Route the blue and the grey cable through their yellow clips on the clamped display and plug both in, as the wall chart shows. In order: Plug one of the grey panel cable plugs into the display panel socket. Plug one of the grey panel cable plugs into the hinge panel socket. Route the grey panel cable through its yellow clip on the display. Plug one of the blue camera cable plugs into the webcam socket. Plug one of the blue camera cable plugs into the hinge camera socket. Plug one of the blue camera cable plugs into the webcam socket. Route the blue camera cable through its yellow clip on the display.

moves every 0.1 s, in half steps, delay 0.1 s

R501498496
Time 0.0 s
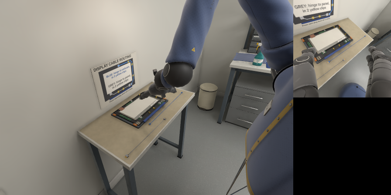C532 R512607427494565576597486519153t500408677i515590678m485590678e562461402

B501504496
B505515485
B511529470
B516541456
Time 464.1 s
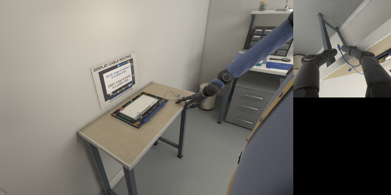C532 R574672485462580546408464487053t500474676i515506675m485591678e689527453

R501498498m500499500
Rm500498501
Rm500497501
Rm500496502
Rt500504500
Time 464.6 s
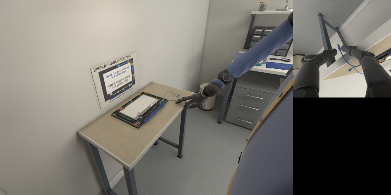C532 R574672485462580546408464487052t500474676i515506675m485591678e689527453

hold
hold
Rm500496501
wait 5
Rm500497502
hold
hold
R500500500
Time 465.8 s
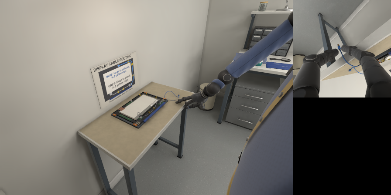C532 R574672485462580546408464487048t500478676i515506675m485591678e690527453

R500502500
R498502499
Rm500496501
Rm500495501
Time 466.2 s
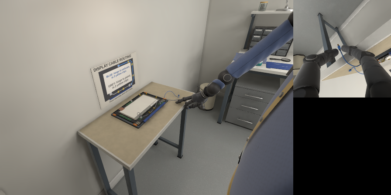C532 R574672486461580546408463487049t500478676i515506675m485591678e689527453

Rm500496500
Rm500495501
hold
Rm500494503
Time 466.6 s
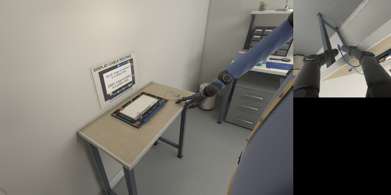C532 R574672486461580546408463487049t500478676i515506675m485591677e689527453

R501500498m500493504
R501502496m500492505
Rm500491505
hold
R499502497m500489504
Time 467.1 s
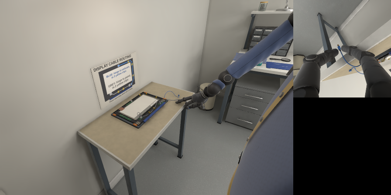C532 R574672485461580546408462487049t500478676i515506675m485592679e690527453

Rm500490503
Ri500494495m500495501
Rm500498499
Rm500499499
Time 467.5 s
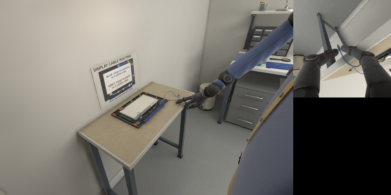C532 R574673485461579546408462487048t500478676i515503673m485592678e690527453

Rm500496500
Rm500494502
Rm500491504
Rm500490506
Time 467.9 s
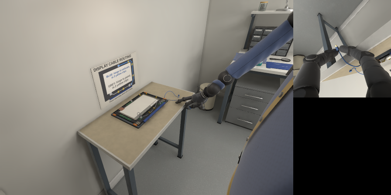C532 R574673486461580546408463487047t500478676i515500671m485593676e689527453

Rm500491505
Rm500491505
Rm500490505
Rm500489505
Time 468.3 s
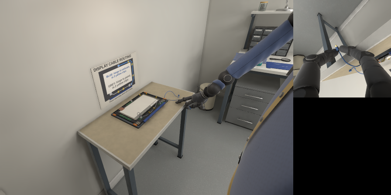C532 R574672485461580546408462487046t500478676i515500671m485592678e689527453

Rm500488504
Rm500494501
Rt500496500m500501498
Rm500502497
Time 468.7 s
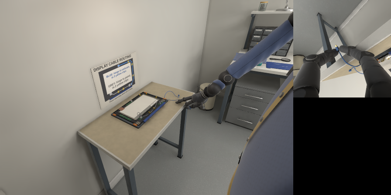C532 R574672485461579546408462487046t500478676i515500671m485591678e690527453

Rm500499499
Rm500495501
Rm500492504
Rm500489506
